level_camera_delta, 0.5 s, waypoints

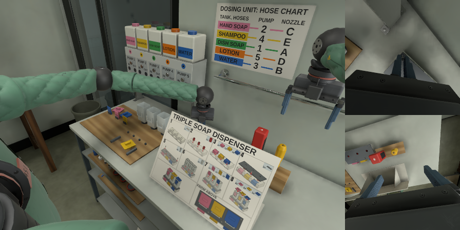R 405 319 511, 0 100 0, 73 0 -68, 110. L 155 601 870, 4 98 21, 98 0 -20, 8. Base. Camera 669, 0 52 85, 100 0 0

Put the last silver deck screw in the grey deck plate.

R500500500500500500500 L499505502500500500492
